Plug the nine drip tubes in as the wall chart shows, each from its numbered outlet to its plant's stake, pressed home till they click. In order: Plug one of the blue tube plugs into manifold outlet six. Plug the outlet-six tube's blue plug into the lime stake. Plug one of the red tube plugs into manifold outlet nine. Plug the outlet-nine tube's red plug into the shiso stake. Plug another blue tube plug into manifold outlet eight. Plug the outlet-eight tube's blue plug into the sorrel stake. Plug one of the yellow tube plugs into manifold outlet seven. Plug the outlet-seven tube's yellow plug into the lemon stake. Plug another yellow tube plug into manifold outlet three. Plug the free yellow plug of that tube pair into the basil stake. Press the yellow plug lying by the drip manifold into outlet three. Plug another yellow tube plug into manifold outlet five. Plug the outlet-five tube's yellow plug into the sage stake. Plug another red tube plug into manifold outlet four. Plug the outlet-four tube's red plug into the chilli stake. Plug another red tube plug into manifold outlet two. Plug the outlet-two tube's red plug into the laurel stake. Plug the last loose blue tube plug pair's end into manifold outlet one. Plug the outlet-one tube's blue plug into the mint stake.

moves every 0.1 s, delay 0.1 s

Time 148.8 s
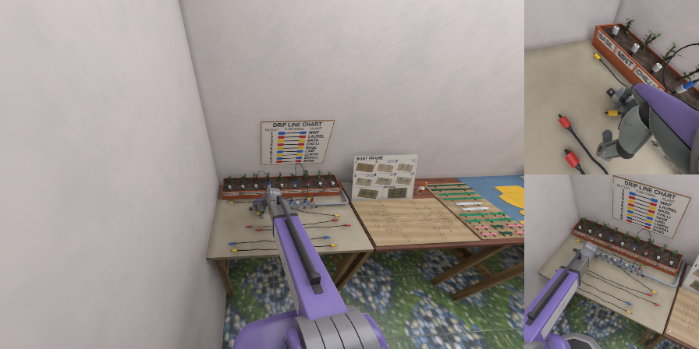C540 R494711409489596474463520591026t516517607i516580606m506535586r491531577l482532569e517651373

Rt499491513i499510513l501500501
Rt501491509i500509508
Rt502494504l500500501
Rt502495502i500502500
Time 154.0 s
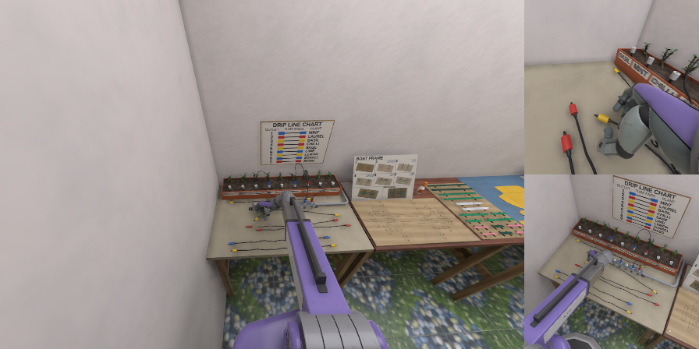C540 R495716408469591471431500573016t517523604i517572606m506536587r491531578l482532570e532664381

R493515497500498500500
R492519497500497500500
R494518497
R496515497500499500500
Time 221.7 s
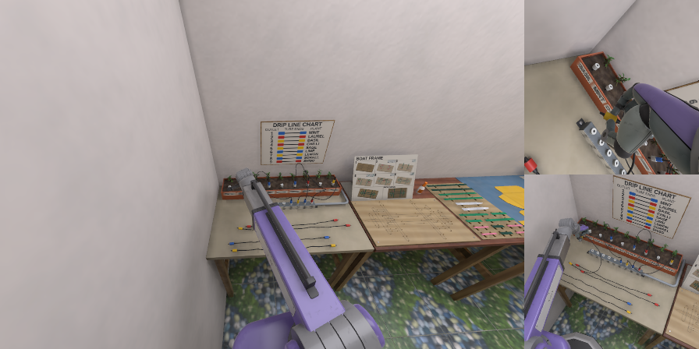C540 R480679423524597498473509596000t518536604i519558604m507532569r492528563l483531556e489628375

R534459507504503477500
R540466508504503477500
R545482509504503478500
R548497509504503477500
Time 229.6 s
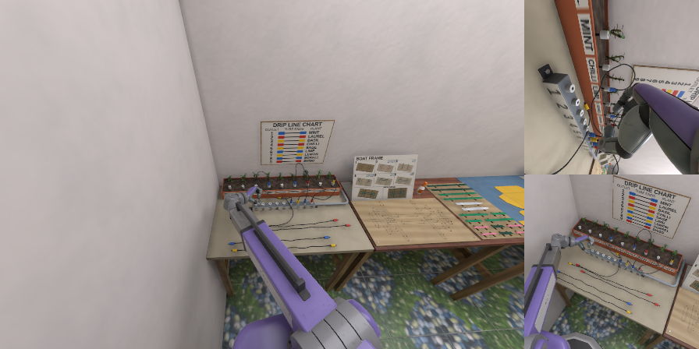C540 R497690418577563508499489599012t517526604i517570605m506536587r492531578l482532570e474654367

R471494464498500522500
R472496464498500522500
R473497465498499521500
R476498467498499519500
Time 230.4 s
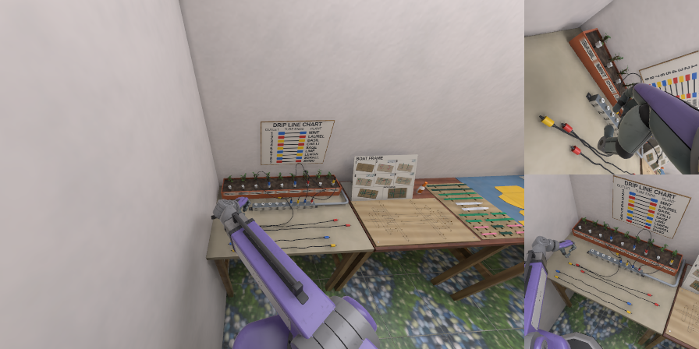C540 R476689394542590507502492600012t517526604i517570605m506536587r492531578l482532570e472640343

R500500498
R501500500
hold
B500499500
B499492500
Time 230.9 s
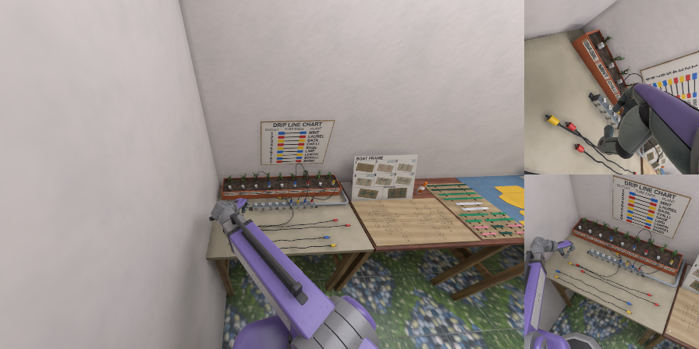C540 R475689394542590506502492600012t517526604i517570605m506536587r492531578l482532570e472640343

B496480500
B493465500
B491453500
B490444500
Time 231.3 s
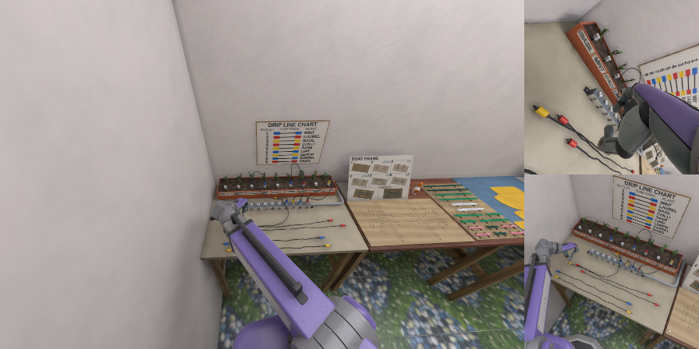C540 R481687396542590506502492600012t517526604i517570605m506536587r492531578l482532570e476638345

B489441500
B489441500
B490446500
B491453500
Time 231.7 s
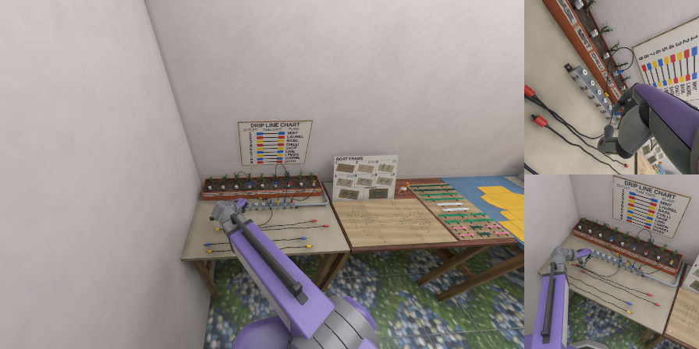C540 R479689399542590507500492600012t517526604i517570605m506536587r492531578l482532570e474640348

B494467500
B496481500
hold
hold
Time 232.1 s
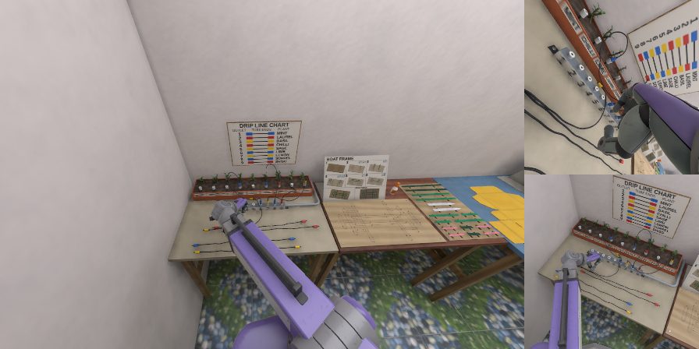C540 R476688393542591506501492600012t517526604i517570605m506536587r492531578l482532570e473639342

hold
hold
hold
R491503499500500502500t500501499i500498499
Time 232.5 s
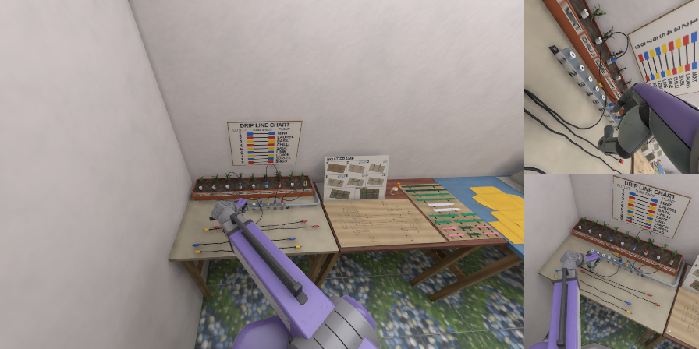C540 R477688393542590506501492600012t517526604i517570605m506536587r492531578l482532570e474639342

R480506499500499504500t501505498i501495498m500499498r500500498l501500499
R470510498499498510500t500502499i500498499m499500500r500501500l500500501
R465513498498498516500t500504499i500496499m500499498r500500498l501500499
R463515498497498520500t500498501i500501501m500501501r500500501l500500501
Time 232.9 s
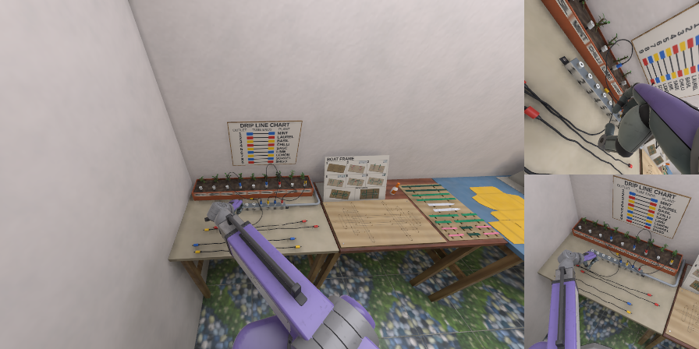C540 R468691393535594506500493600007t518529603i518567604m506536586r492531578l482532570e470640342

R462515498497497521500t500498501
R462516498497497521500
R463517497498497521500
R463518498498497521500
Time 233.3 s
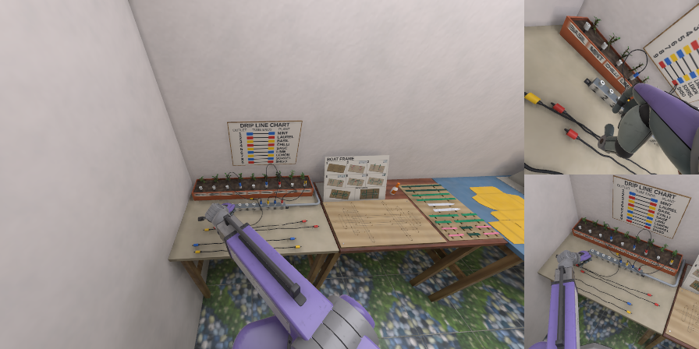C540 R452697392509600503498497600009t518528604i518567605m506536586r492531578l482532570e468642343

R463518498497497521500
R463519498497497522500
R465521498498497521500
R469521498498497519500
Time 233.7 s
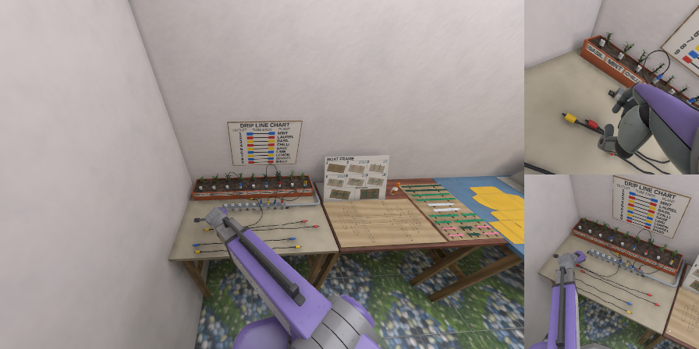C540 R437705391482598500495499600009t518528604i518567605m506536587r492531578l482532570e466649345

R473521498498498515500
R481518498499499509500
R487515499
R495509499
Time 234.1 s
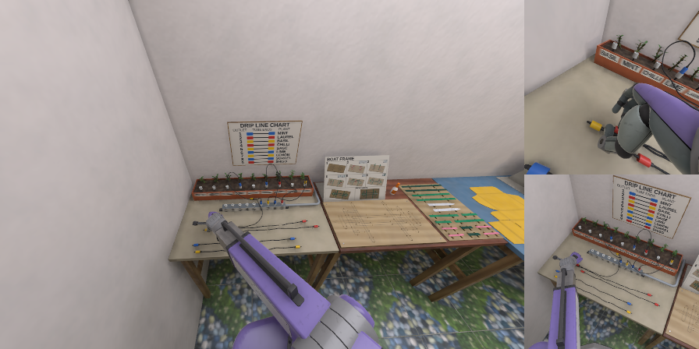C540 R426713390467594497493500600009t518528604i518567605m506536587r492531578l482532570e464658346

hold
hold
hold
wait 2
R497507500
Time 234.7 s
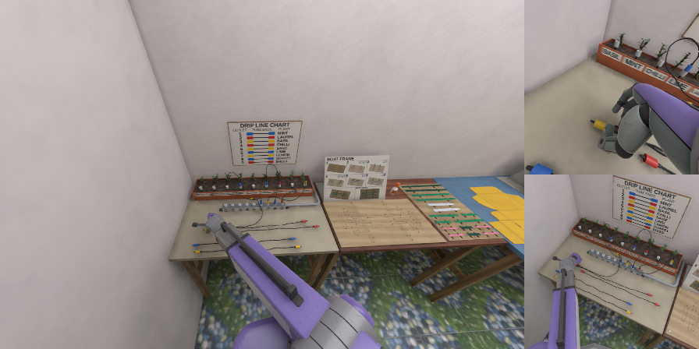C540 R425714390466594498493500600009t518528604i518567605m506536587r492531578l482532570e463660346

R494515500
R493519499500499501500
R495517499
R497514499
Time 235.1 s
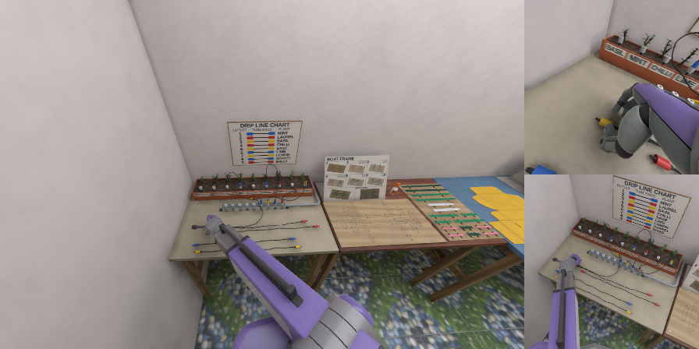C540 R423720390466594497492500600009t518528604i518567605m506536587r492531578l482532570e462664346

R498511499
R500507499
hold
Rt500503500i500497500
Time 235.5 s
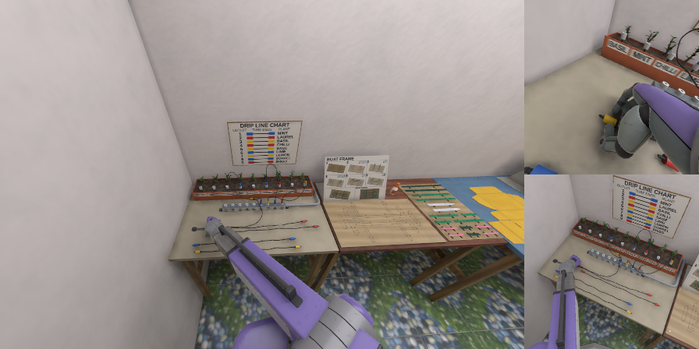C540 R422722393466594498492500600009t518528604i518567605m506536587r492531577l481532570e460667349

Rt500505500i500495499
hold
Rt500503500i501495499
Rt500502500i501496499
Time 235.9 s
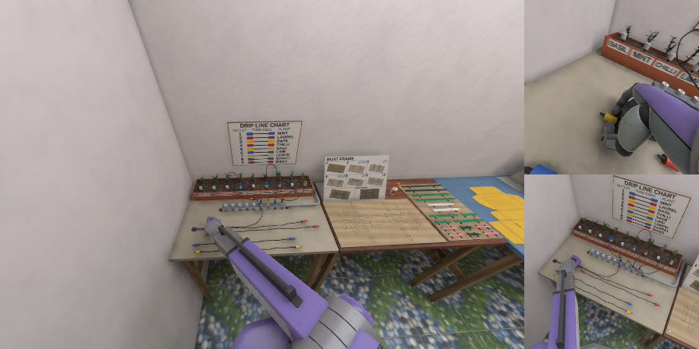C540 R422722393466594498492500600003t518532604i518563604m506536587r492531577l481532570e460667349

Rt500502500i501496499
Rt500503500i500496499
Rt500502498r500500501
Rt501511493i502489493m500499497r500500498l501500498
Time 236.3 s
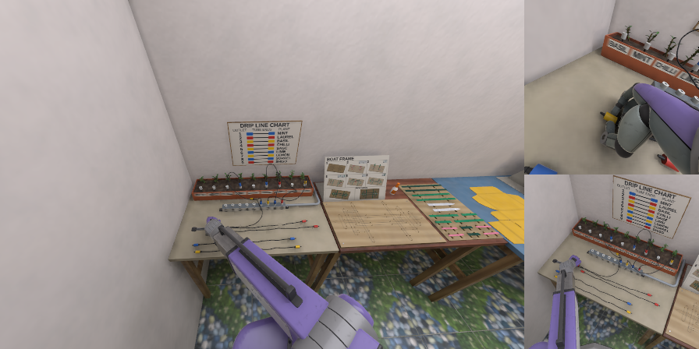C540 R422722393466594498492500600000t517534604i519559604m506536587r492531577l481532570e460667349

Rt502519488i504483487m500498496r500499496l502499496
Rt503521487i505481485m500498496r500499496
Rt503522486i505481486m500498496r500499496l502500496
Rt503523485i504482488m500498496r500499496l502500496
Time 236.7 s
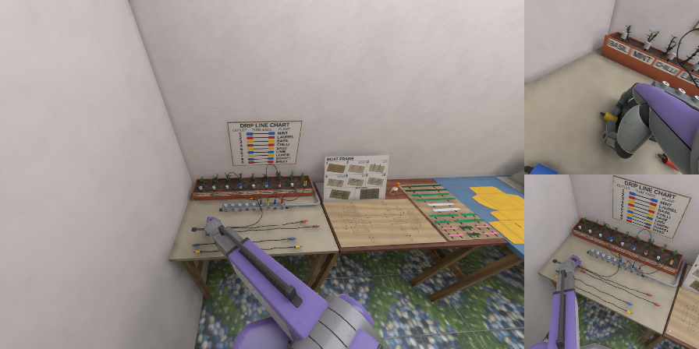C540 R422722393466594497492500600000t518535604i519556601m506535583r492530572l482531566e460667349

Rm500499496r500499496
Rt503522484i504482487m500499496r500499496l501500496
Rm500499496r500499496l501500496
Rm500499496r499499496
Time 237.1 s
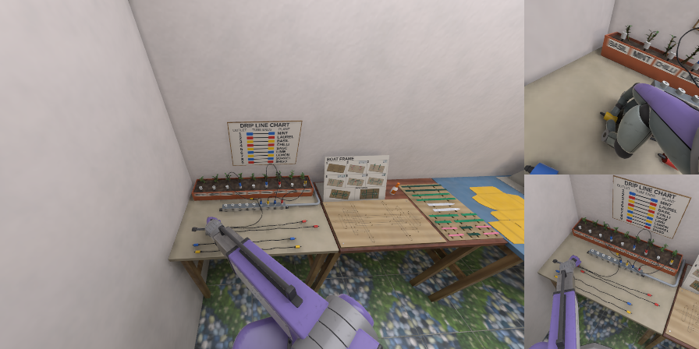C540 R421722392465594497492500600000t518536604i519557602m507533578r492529568l483531561e460667349

Rm500499496r499500496l501500497
Rt503522483m500499496
R500502500t502519486i503484490m500500496
R500499500t502516488i503486492r500501498
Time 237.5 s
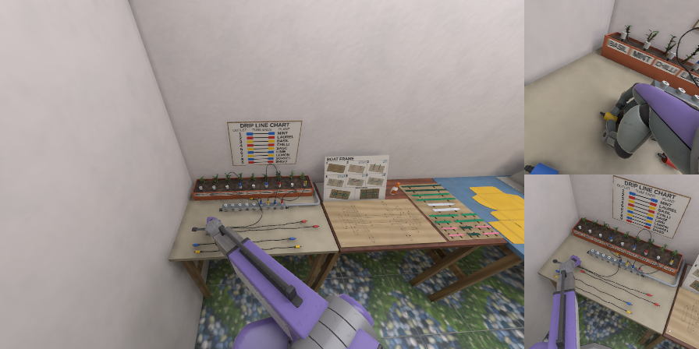C540 R422722392465594497492500600000t518536604i520557602m507532573r492528564l483531557e460667349

R500495500t502514490i502488494m500501498
R500491499t501513491i502489494
R500486498t501511492i502490495
R500483496t501506495i501494497m500500499
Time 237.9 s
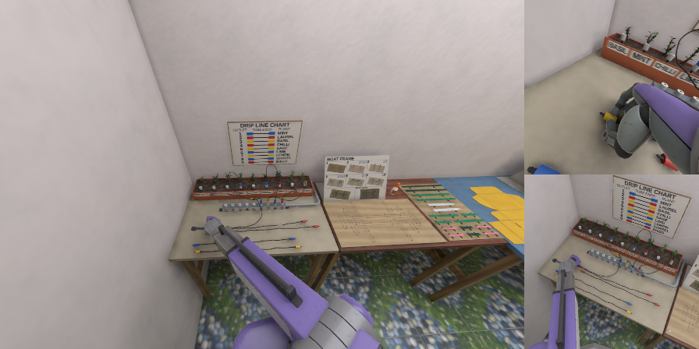C540 R422721390466594497492500600000t518537605i520558604m507533570r492529564l483531557e461667346

R499480495t501504496i500496498
R498477493
R497473491
R496468488t500503497i501494497
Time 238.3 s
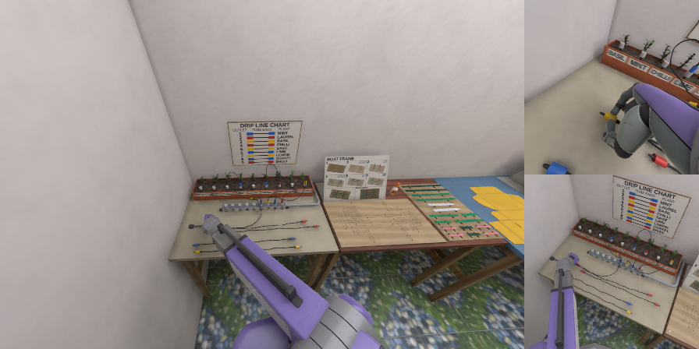C540 R421714388465594497492500600000t518537604i519559605m507532570r492529564l483531557e460661344

R494462485m500500501
R493455483
R492449481t500504497i501493497
R493443480t500505496i501492496
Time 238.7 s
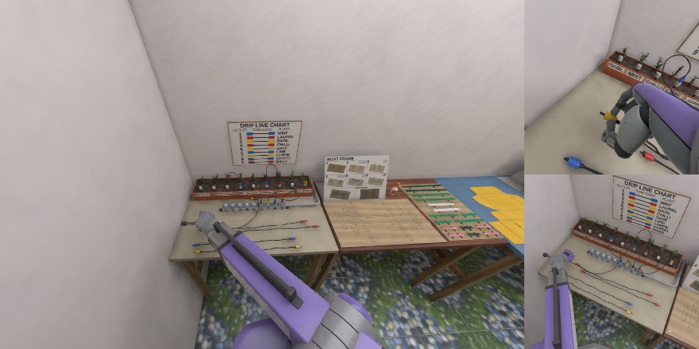C540 R419698382466594497492500600000t518536604i519559605m507532570r492529564l483531557e459649339

R493442481500500500500t500506496
R494441483t501508495i502491495
R495441484i502490494
R496440485t501509494m500500499
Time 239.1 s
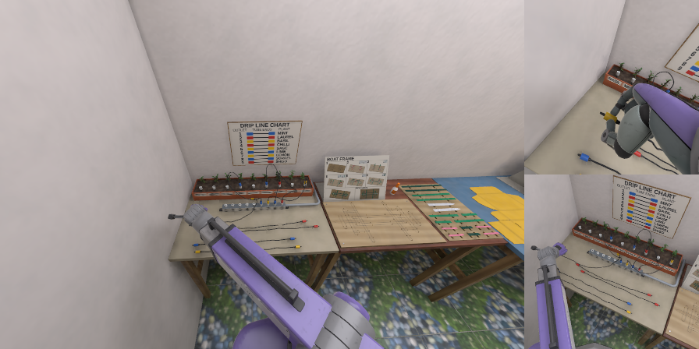C540 R416676375466594498492500600000t518536604i519559604m507532570r492529564l483531557e457631333

R497442487
R498445490
R499452493
R500461495
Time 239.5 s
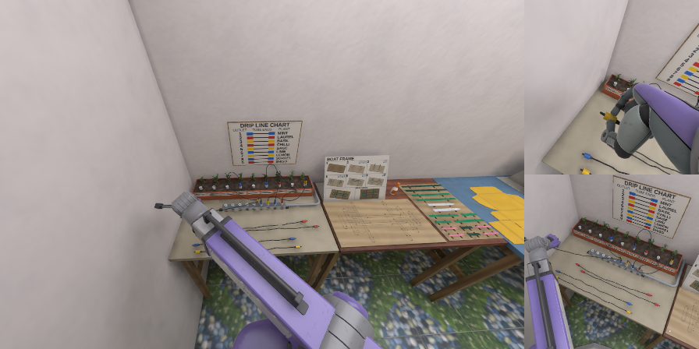C540 R414654370466594498492500600000t518536604i519558604m507532569r492529564l483531557e457613328

R500471497
R501478498
R501485499t500506496i501493497
Rt500503497i501496498
